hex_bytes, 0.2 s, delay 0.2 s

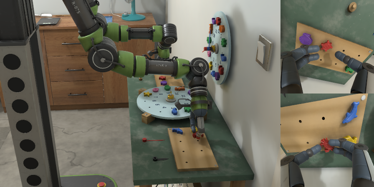R 204 688 1050, 1 100 -7, -3 7 100, 22, tips 0 -22 129, 12 12 131, -12 21 130. L 109 679 1613, 0 100 0, -31 0 95, 36, tips 0 27 130, 12 -26 131, -12 -26 131. Base. Camera 728, 0 44 90, 100 1 0

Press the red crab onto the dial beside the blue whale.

8C698F7687EA7DA61FF1D80080D7F48007F37F4800800800800800800800800800B7C800800800800800800800800800800800800
